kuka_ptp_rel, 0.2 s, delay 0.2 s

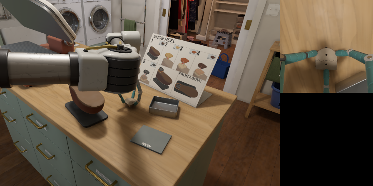R joints 81 36 -89 86 82 -86 90, 656 -198 32, 0 0 -100, 77 -63 0, 51, tips 0 -32 199, 27 16 199, -28 16 199. Torso joints 422. Base. Camera 44 -702 543, 69 51 -51, 61 -79 4

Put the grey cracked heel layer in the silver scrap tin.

PTP_REL {A1 0.58, A2 -0.02, A3 0.74, A4 -6.88, A5 0.45, A6 -0.48, A7 -8.59}
GRIP(36.4)
